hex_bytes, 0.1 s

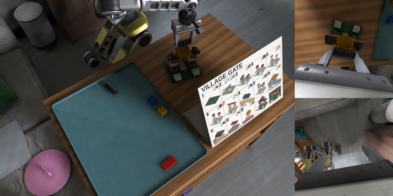R -697 848 1261, 0 100 0, -56 0 83, 110. L 130 788 753, 0 100 0, -95 0 -31, 63. Base. Camera 1735, -4 86 51, 100 4 0

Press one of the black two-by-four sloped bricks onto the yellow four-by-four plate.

800800800800800800000801801806800800800854800800800
